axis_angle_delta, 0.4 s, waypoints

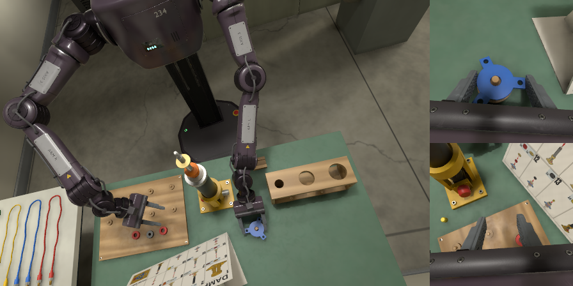R 598 -235 865, 24 52 -82, 91 -42 0, 47. L 721 79 725, 77 -8 -64, -10 -99 0, 75. Base. Camera 820 118 1745, -44 -8 -89, 25 94 -21

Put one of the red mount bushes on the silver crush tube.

right position: 3.0 -4.9 -10.6; rotation: -0.01 -0.11 -0.99 1.3
left position: 0.0 0.0 -0.1; rotation: 0.33 0.94 -0.09 0.1; gripper: 6.5
base: 0.0 0.0 0.0
